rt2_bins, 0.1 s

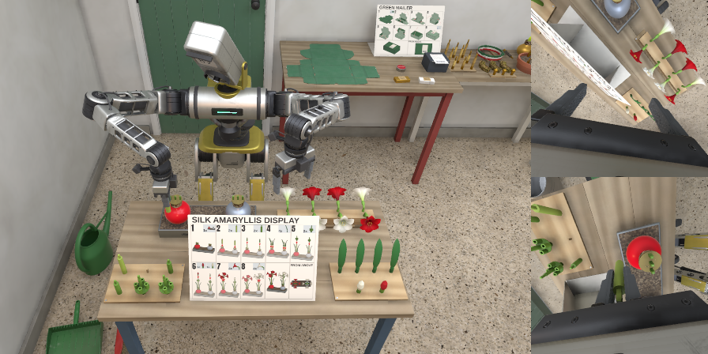R 422 -197 204, 1 0 -100, -100 -2 -1, 15. L 500 222 380, 0 0 -100, -57 82 0, 110. Base. Camera 1415 104 1254, -73 3 -68, 1 100 3

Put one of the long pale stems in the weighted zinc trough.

0 115 133 135 130 129 130 255 128 128 128 128 128 128 0 128 128 128
